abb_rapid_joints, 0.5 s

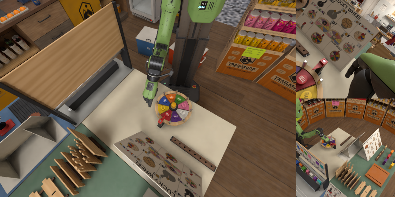R joints 20 8 106 -90 13, 565 -220 166, 0 0 -100, 97 -23 0, 40, tips 15 9 125, 15 84 126, 6 44 74, -10 40 66. Torso joints 829. Base. Camera 900 -141 849, -44 -14 -89, -18 98 -6
MoveAbsJ [20.3,8.2,106.1,-90.4,13.1], vmax, fine, tool0;
g_MoveTo 39.5;
Set_thumb [15.0,9.5,124.6];
Set_index [15.3,84.3,125.6];
Set_middle [6.0,43.6,74.2];
Set_ring [-9.9,39.8,65.9];
Set_torso [828.7];
Set_base [0.0,0.0,0.0];

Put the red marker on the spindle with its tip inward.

Stop;
